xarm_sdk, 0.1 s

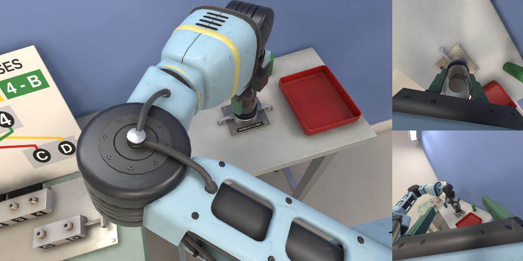R 414 -85 343, 46 88 -8, 87 -47 -13, 110. L 513 320 67, 0 1 -100, 62 -78 0, 49. Base. Camera 161 432 569, 52 3 -85, -20 -97 -15
right.set_servo_cartesian([413.8, -85.0, 343.2, -121.3, -81.0, 3.5])
right.set_gripper_position(850)
left.set_servo_cartesian([513.4, 320.0, 66.6, -179.8, -0.3, 38.4])
left.set_gripper_position(379)
base.move(0.0, 0.0, 0.0)

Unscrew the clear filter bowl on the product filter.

right.set_servo_cartesian([413.6, -85.1, 343.1, -121.2, -81.0, 3.3])
left.set_servo_cartesian([513.2, 319.0, 66.6, -180.2, -0.6, 65.6])
left.set_gripper_position(276)
base.move(0.0, 0.1, 0.0)
